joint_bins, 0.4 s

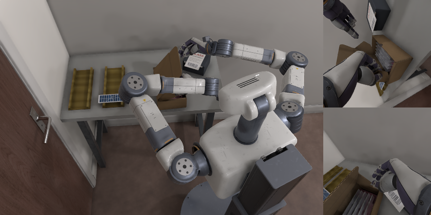R joints 73 48 -69 109 49 -47 99, 632 -83 962, 23 75 -63, 97 -24 6, 5, tips 15 37 124, 24 58 126, 6 57 126, -10 40 66, -21 39 59. L joints 107 9 -103 119 58 -106 62, 468 32 920, 28 67 -69, -89 45 8, 0, tips 16 -36 124, 21 -49 124, 5 -48 125, -12 -49 120, -27 -52 109. Torso joints 567. Base. Camera -284 435 2049, 52 -22 -83, -44 -90 -4

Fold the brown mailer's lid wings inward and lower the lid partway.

158 127 116 107 201 114 33 0 128 134 127 128 124 127 128 124 127 128 128 128 128 128 128 136 121 117 126 133 134 135 0 129 129 129 128 129 128 128 128 128 128 128 128 128 128 128 128 128 128 128
